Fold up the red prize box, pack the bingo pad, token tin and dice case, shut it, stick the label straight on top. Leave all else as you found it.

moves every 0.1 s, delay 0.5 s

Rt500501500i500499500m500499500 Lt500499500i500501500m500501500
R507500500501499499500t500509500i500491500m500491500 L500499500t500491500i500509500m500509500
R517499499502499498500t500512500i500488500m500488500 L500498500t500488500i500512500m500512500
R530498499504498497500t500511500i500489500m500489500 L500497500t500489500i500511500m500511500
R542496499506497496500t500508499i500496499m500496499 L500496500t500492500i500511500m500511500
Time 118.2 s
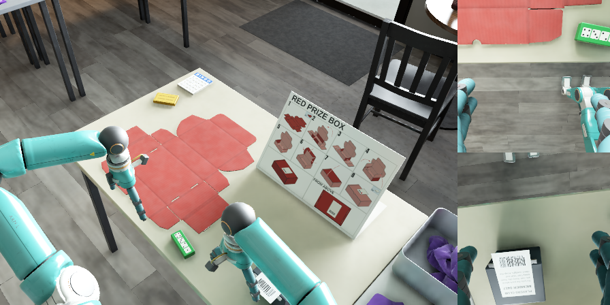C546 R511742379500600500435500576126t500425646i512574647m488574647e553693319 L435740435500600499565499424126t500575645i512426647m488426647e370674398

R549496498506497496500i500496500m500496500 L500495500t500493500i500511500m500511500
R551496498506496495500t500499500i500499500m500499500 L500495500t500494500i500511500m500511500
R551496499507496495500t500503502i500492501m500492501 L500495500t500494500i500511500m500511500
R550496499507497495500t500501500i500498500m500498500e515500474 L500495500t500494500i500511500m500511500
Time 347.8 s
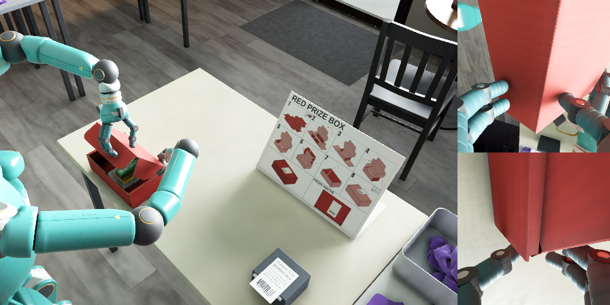C546 R455770493467582546433445550026t500478646i512521647m488521646e455713395 L422732479512590458566524571056t500537645i512463646m488464647e343673523

L504517504506500494500
Ri500501499 L504518505503500496500i500501501
L504518505503500497500
L500517500506500494500t500500501
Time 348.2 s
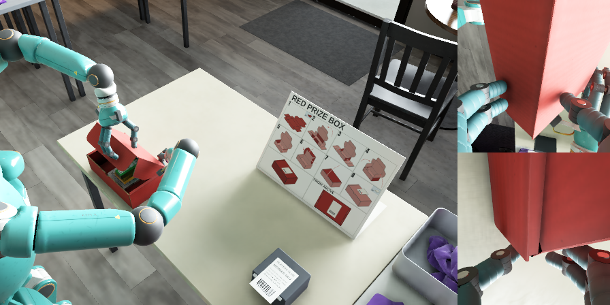C546 R455770493466582546433445550026t500478646i512521647m488521646e455713395 L423735480520592467568511573060t500538645i512462646m488462647e341672524

Ri500502500 L495516494510500490500t500500501i500503500
Ri500502501 L492517492513500488500i500504500
L492517492512500489500t500497500i500502500m500502500
L493516493505500495500t500493499i500504499m500505499e502500499
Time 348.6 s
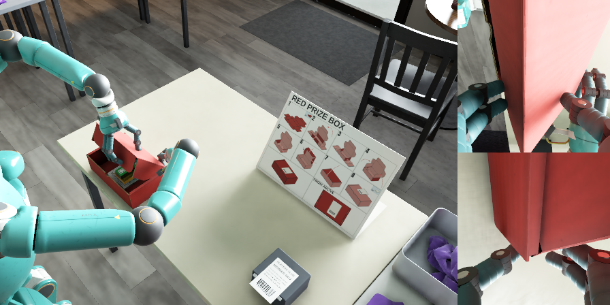C546 R455770493466582546433445550026t500478646i512521647m488521646e455713395 L425741481527593474569500573061t500539645i512460646m488462647e340673525

L494513494497500503500
L494511494491500509500
L493508493488500512500i500502500m500503500
L491508491487500513500
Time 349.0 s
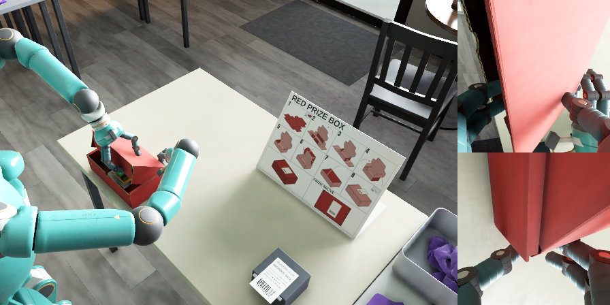C546 R455770493467582546433445550026t500478646i512521646m488521646e455713395 L423748480541591489567479571063t500540646i512460647m488461647e340671525

L490510490487500513500i500503500m500505500
Ri500499500 L492512493489500512500t500489499i500505499
L495512495491500510500t500486499m500508499
L498507497t500490499i500506499m500505499
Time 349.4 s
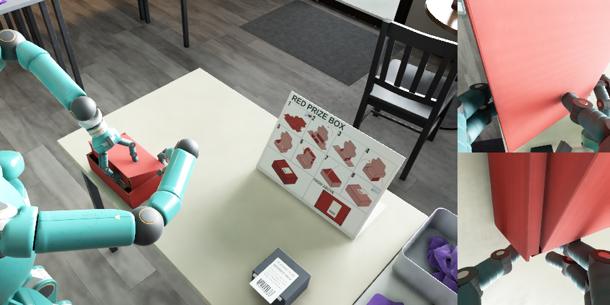C546 R455770493466582546433445550026t500478646i512521646m488521646e455713395 L421752478539591486568482571062t500540645i512461646m488462646e340672525

Lt500504501i500498501m500496500
Lt500507502
Lt500508502
Lt500508501
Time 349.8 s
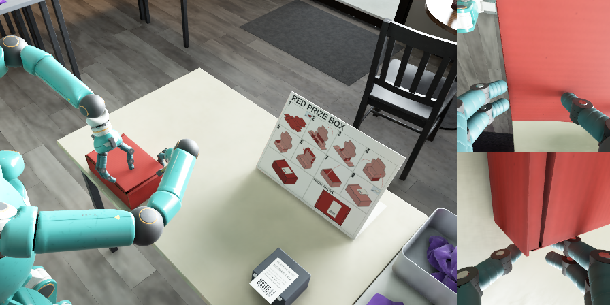C546 R454771493466582546433445550026t500478646i512522647m488521646e455713395 L418756474523592470569506572056t500537645i512463646m488465646e341678525

hold
R503499499 L500500501499499501500t500496500i500506499m500506500
R511494497500501500500 L499497500t500489500i500512500m500512500
R520486494 L498492499499500501500t500488500i500512500m500512500
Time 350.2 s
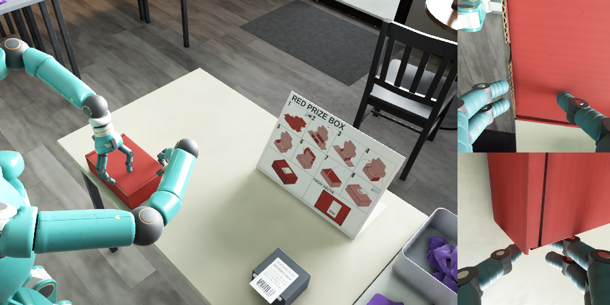C546 R455770493467582546433445550026t500478646i512521647m488521646e455713395 L417757473521592468569510572055t500536645i512463647m488463646e341680525

R526475488500501500500 L497486499499500501500t500488500i500512500m500512500
R529468481e510479487 L496483501499500502500t500487500i500512500m500512500
R530465476 L495483504501500502500t500487500i500512500m500512500
R530469474501502501500 L495485507503500503500t500494500i500505500m500505500
R529478472505507501500 L496486511505500503500t500491497i500507498m500507498
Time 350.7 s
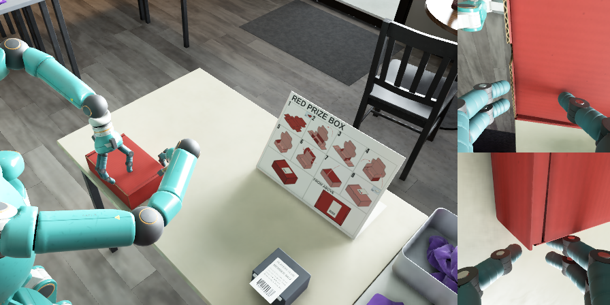C546 R457769492467582546434445550026t500478646i512521647m488521646e455713395 L417756473521592467568510573050t500534646i512467646m488467646e341680525

R527489468509513501500 L497489513505501503500t500497500i500504500m500504500
R525495465513519502500 L497491515505501503500t500492497i500506498m500505498
R523497461516523503500e495504431 L497492516505501503500t500502501i500499501m500499501
R520498457516524503500 L498494517505500502500t500497499i500502499m500502499
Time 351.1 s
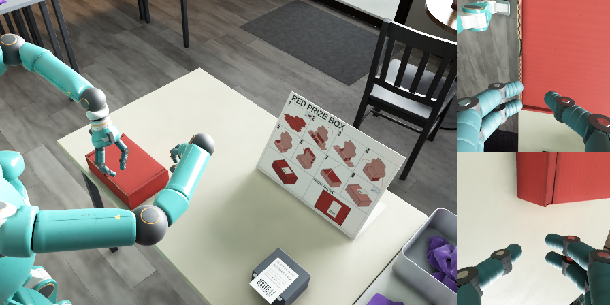C546 R467758487467582547434445551026t500478646i512521647m488521646e459705390 L415751474519592466568512572024t500521646i512480647m488479647e339676526

R519498453516523502500 L498495517504500502500t500490496i500508497m500508497
R518499451515522502500 L498496518504500502500t500502501i500499501m500499501
R518499451515520502500 L498495518504501502500t500498499i500503499m500502499
R517499451514519502500 L498495518503501502500t500507503i500496502m500497502
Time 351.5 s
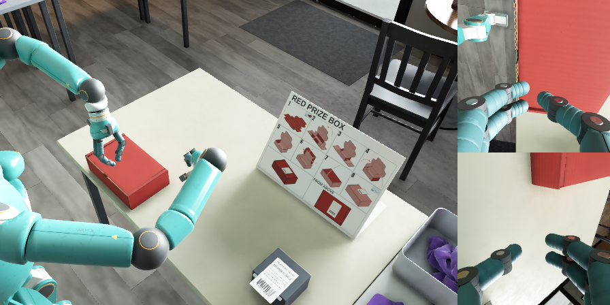C546 R479750475474577558442439554026t500478646i512521647m488521646e461705371 L413745479515595473568510573009t500512645i512487646m488487646e339671526

R515501451513518502500 L499496518503500502500
R514501451512517501500 L499497518503500502500
R514502450511517502500 L499497518503500502500t500502501
R514502449511516502500e465519468 L498497518503500501500
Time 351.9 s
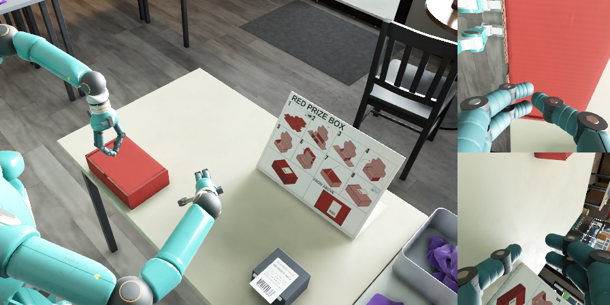C546 R489749456495560580464424555026t500478646i512521647m488521646e455704342 L412743486512597479568508573000t500506642i512492644m488491644e337668526

R514501449511516501500 L499496518503500501500
R514501449510516501500 L499497518503500501500
R514501449510515501500 L499497518503501502500
R513502449510514501500 L499498518503500502500
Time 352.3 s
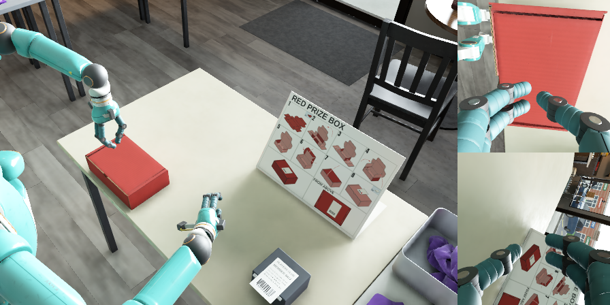C546 R497747433520541589483412545026t500478646i512521647m488521646e444706322 L411741495509598484569506573007t500512645i512489646m488488646e336667526

R512502449510514501500 L498498518503500501500
R512501451509514501500e469521494 L498498518502500501500
R512501451509513502500e473517497 L499498518502500501500e499496499
R512501451509513501500e476518500 L499499519503500501500
